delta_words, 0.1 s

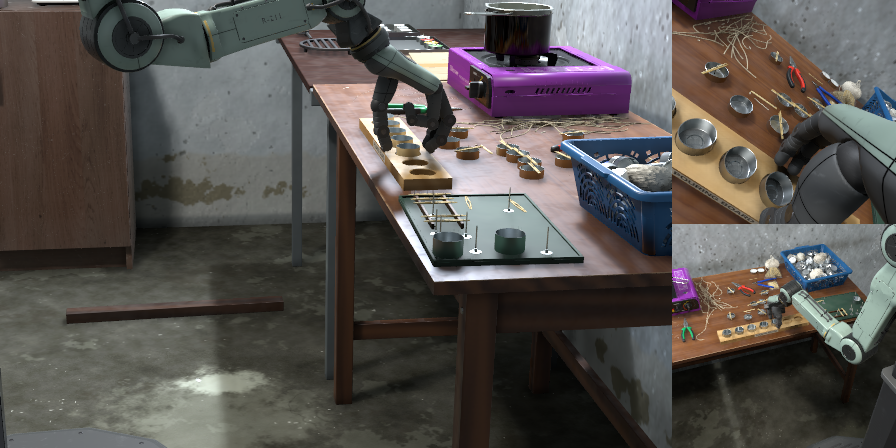R 123 440 1771, 0 100 0, 99 0 14, 51, tips 19 21 149, 31 91 150, 8 91 150, -13 49 80. Camera 480, 0 31 95, 100 -1 0

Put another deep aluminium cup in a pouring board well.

R up 5t500500500i500500500m500500500r500500500
